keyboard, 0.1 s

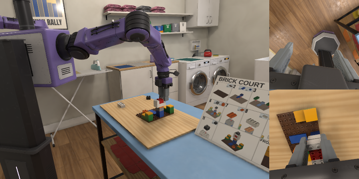R 148 320 936, 0 100 0, 55 0 -84, 31. L -668 57 1323, 0 100 0, 97 0 -24, 94. Camera 444, -2 27 96, 100 6 0

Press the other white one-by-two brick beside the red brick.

R> f3 x10
